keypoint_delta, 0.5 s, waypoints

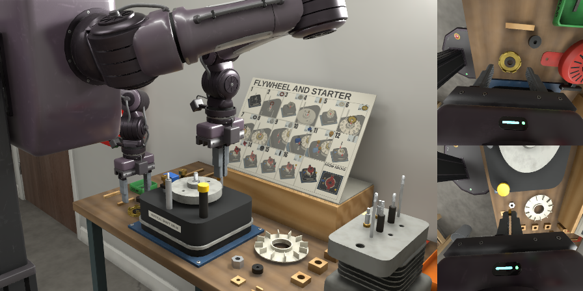R 5 369 965, 0 100 0, 70 0 72, 5. L -244 539 1217, 0 100 0, 71 0 71, 68. Base. Camera 598, 0 30 95, 100 0 0

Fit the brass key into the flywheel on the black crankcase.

R451517615503500505497500498 L500500501498500499499499498 B500501500
